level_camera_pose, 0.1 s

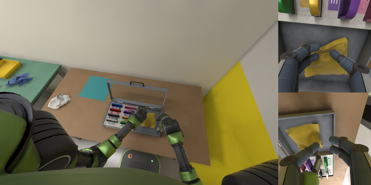R 133 828 230, -22 98 -1, -18 -5 -98, 20, tips 0 -19 145, 12 18 147, -12 18 147. L 23 927 327, 3 100 -1, 19 1 98, 20, tips 0 19 146, 12 -18 147, -12 -18 147. Base. Camera 1825, 0 85 53, 100 0 0
R533707308478598499482495402020t500500500i500500500m500500500 L506732332503600499519501598020t500500500i500500500m500500500 B500500500

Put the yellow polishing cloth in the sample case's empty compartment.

R535707307478598499482495402020t500501500 L507735332503600499519501598020i500499500
